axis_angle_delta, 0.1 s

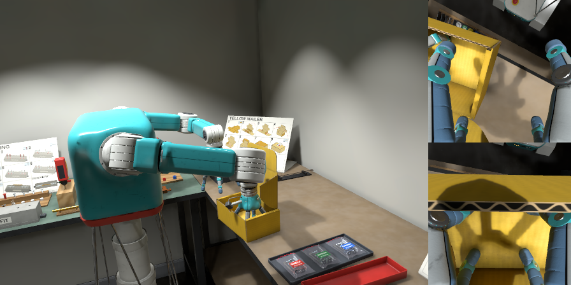R 436 -109 835, 0 0 -100, 56 83 0, 80, tips 0 -47 123, 47 0 123, 0 46 123, -46 0 123. L 379 55 941, 2 -16 -99, -95 31 -7, 126, tips 0 73 123, 71 0 124, 0 -73 123, -73 0 123. Base. Camera 27 -1158 1461, 26 93 -26, 95 -29 -8

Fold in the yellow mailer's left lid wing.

right position: 0.1 -0.1 -0.9; rotation: -0.86 0.19 -0.47 0.7; gripper: 8.2; thumb: 0.0 0.0 0.0; index: 0.0 0.0 0.1; middle: 0.0 0.3 0.1; ring: -0.1 0.0 0.1
left position: -0.8 2.2 0.3; rotation: -0.08 0.19 0.98 7.7; thumb: 0.0 0.0 0.0; index: 0.2 0.0 -0.1; middle: 0.0 0.0 0.0; ring: 0.0 0.0 0.0
base: 0.0 0.0 0.0
